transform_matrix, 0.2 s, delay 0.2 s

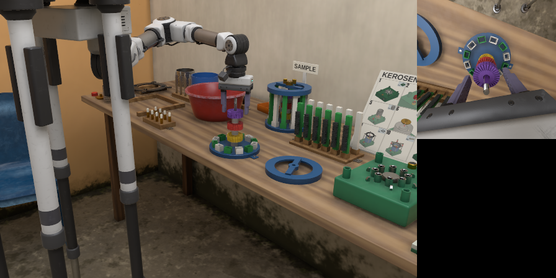R 522 -294 149, 0 0 -100, -22 98 0, 70. Base. Camera -674 -963 558, 78 51 -35, 55 -84 0
matrix: -0.976 -0.219 0.000 0.522 -0.219 0.976 -0.004 -0.294 0.001 -0.003 -1.000 0.149; gripper: 0.070
base: 0.000 0.000 0.000

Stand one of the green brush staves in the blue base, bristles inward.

matrix: -0.976 -0.220 0.000 0.523 -0.220 0.976 -0.004 -0.293 0.000 -0.004 -1.000 0.218
